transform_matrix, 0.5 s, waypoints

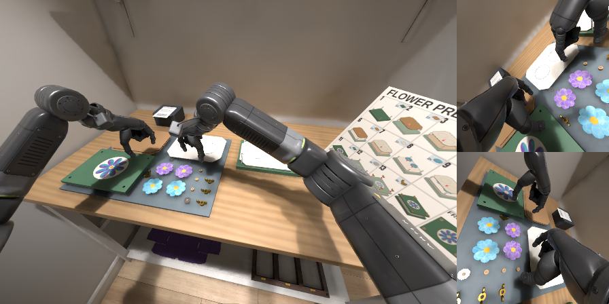R 562 121 99, 0 1 -100, 63 78 1, 43, tips 15 7 125, 15 86 126, 6 44 74, -10 40 66, -21 39 60. L 591 296 101, 1 -2 -100, -87 50 -2, 43, tips 15 -7 124, 15 -87 125, 6 -43 74, -10 -40 66, -21 -39 60. Base. Head 0 30. Camera 183 2 431, 76 0 -65, 0 -100 0
right matrix: -0.777 0.629 0.003 0.562 0.629 0.777 0.010 0.121 0.004 0.009 -1.000 0.099; gripper: 0.043; thumb: 0.015 0.007 0.125; index: 0.015 0.086 0.126; middle: 0.006 0.044 0.074; ring: -0.010 0.040 0.066; little: -0.021 0.039 0.060
left matrix: -0.501 -0.866 0.011 0.591 -0.866 0.500 -0.016 0.296 0.008 -0.017 -1.000 0.101; gripper: 0.043; thumb: 0.015 -0.007 0.124; index: 0.015 -0.087 0.125; middle: 0.006 -0.043 0.074; ring: -0.010 -0.040 0.066; little: -0.021 -0.039 0.060
base: 0.000 0.000 0.000
head: 0.001 0.517

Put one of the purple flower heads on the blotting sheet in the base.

right matrix: -0.844 0.537 0.006 0.556 0.537 0.844 0.012 0.166 0.001 0.013 -1.000 0.056; index: 0.016 0.087 0.126
left matrix: -0.532 -0.847 0.010 0.584 -0.847 0.532 -0.007 0.333 0.001 -0.012 -1.000 0.101; gripper: 0.044; index: 0.015 -0.086 0.125; little: -0.021 -0.039 0.059
